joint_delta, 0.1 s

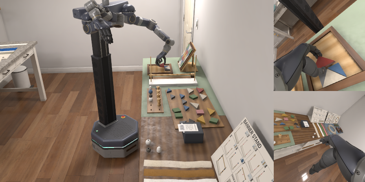R joints -8 107 63 74 -64 -101 -55, 545 -404 537, 3 0 -100, 100 -9 3, 96, tips 15 -12 123, 21 106 124, 4 106 125, -13 107 122, -28 104 102. L joints 84 67 -112 79 90 -84 -136, 305 408 63, 12 12 -98, 69 70 17, 38, tips 15 -20 124, 24 -73 126, 7 -73 125, -10 -43 56, -22 -42 51. Torso joints 756. Base. Camera 1896 -1393 1009, -66 60 -46, 69 72 -4

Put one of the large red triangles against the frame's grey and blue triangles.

R500500500499500500501500t500500500 L497486490477493513485486t500488498i499506499m500506499r500500499l501501501 B500500500
